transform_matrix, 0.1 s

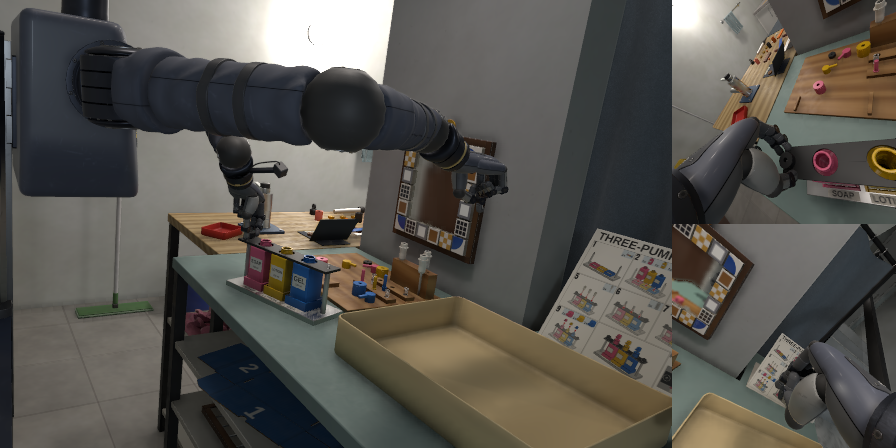R 688 -331 295, 43 1 -90, 90 -1 43, 0, tips 21 44 80, 18 47 124, 6 44 75, -10 40 66, -22 39 60. L 432 120 128, 0 -1 -100, -70 -71 1, 29, tips 15 -25 124, 24 -69 125, 6 -69 125, -10 -40 63, -21 -39 57. Base. Camera -91 -1023 456, 54 81 -22, 84 -53 12
right matrix: 0.002 0.903 0.430 0.688 1.000 -0.005 0.008 -0.331 0.009 0.430 -0.903 0.295; gripper: 0.000; thumb: 0.021 0.044 0.080; index: 0.018 0.047 0.124; middle: 0.006 0.044 0.075; ring: -0.010 0.040 0.066; little: -0.022 0.039 0.060
left matrix: 0.715 -0.700 -0.005 0.432 -0.700 -0.714 -0.012 0.120 0.005 0.012 -1.000 0.128; gripper: 0.029; thumb: 0.015 -0.025 0.124; index: 0.024 -0.069 0.125; middle: 0.006 -0.069 0.125; ring: -0.010 -0.040 0.063; little: -0.021 -0.039 0.057
base: 0.000 0.000 0.000

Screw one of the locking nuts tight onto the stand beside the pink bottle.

right matrix: 0.001 0.903 0.429 0.688 1.000 -0.006 0.009 -0.332 0.010 0.429 -0.903 0.295; index: 0.018 0.048 0.125; little: -0.023 0.038 0.060
left matrix: 0.949 -0.316 -0.005 0.433 -0.315 -0.949 0.005 0.120 -0.006 -0.004 -1.000 0.129; gripper: 0.030; thumb: 0.015 -0.024 0.124; index: 0.024 -0.070 0.125; ring: -0.010 -0.040 0.064; little: -0.021 -0.039 0.060
